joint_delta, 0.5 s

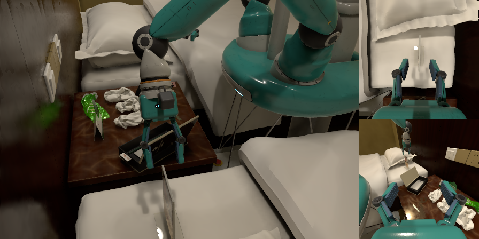R joints 42 37 142 79 69 -11, 374 -152 235, 49 87 -7, 87 -49 2, 96. L joints 12 41 86 -61 58 114, 545 441 191, 1 50 -87, 100 -1 0, 50. Torso joints 399. Camera 629 910 608, -20 -80 -56, -97 24 0

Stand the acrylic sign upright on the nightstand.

L538546482464463516482
